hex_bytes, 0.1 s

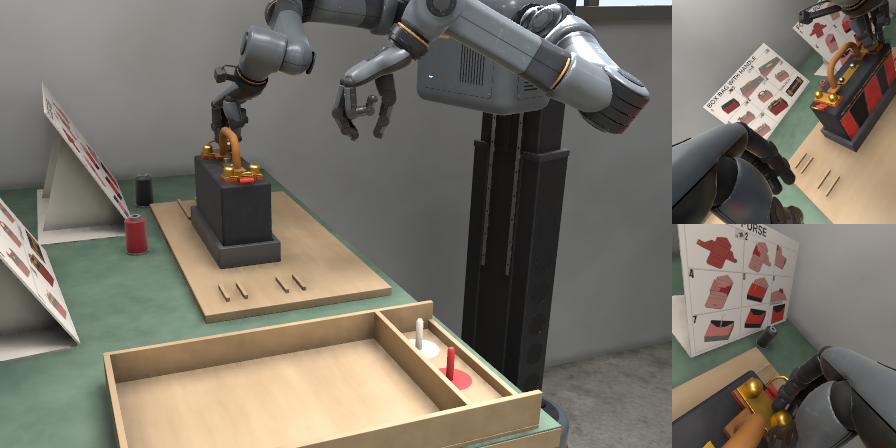R -211 326 1465, 0 100 0, -61 0 79, 14, tips 17 31 123, 25 61 125, 6 62 124, -14 43 57. L 49 233 1156, 1 100 0, 100 -1 3, 22, tips 17 -27 124, 25 -66 125, 6 -66 125, -13 -41 66. Base. Camera 519, 0 32 95, 100 -1 0

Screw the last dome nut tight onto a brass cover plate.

7F57FF8088067FF541CC58017F07FD80081D7FD800825806800800800800800800800800800C3B800800800800800800800800800800800800800800800
